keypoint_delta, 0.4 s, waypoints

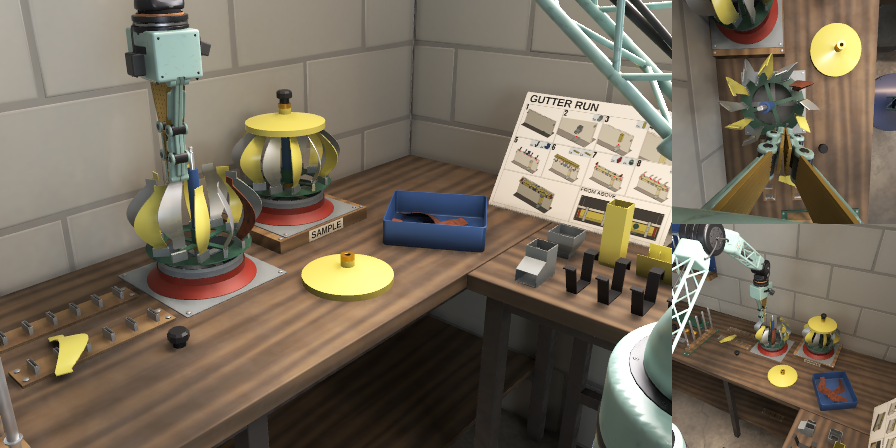R -286 348 1106, 0 100 0, 60 0 -80, 0. Base. Camera 1371, 0 38 92, 100 1 0

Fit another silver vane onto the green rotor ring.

R500505498499500501499500501 B500500500
